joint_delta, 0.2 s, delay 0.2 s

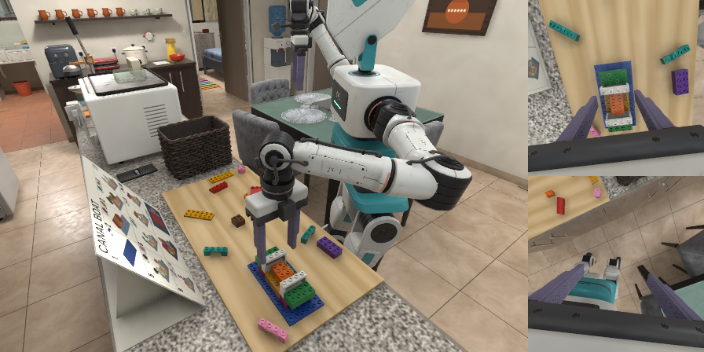R joints 150 36 -99 110 -36 100 -106, 275 -131 333, 0 0 -100, 0 -100 0, 128. L joints 98 85 -88 97 92 -100 -46, 391 504 104, 1 0 -100, -85 -52 -1, 75. Torso joints 397. Base. Camera 416 982 601, 0 -85 -52, -100 2 -3

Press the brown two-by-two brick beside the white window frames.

R500500500497501502499500 L499356467512517542680500 T499 B500500500
